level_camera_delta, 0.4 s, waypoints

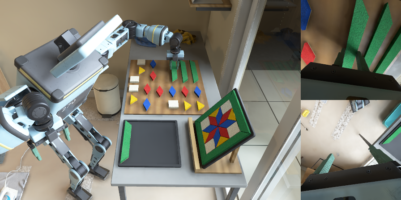R -358 737 561, 0 100 0, 67 0 74, 110. L 162 941 1383, 0 100 0, 100 0 -1, 34. Base. Camera 988, 0 67 74, 100 0 0

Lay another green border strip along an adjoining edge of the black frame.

R500500500 L456486364499552501494 B500500500
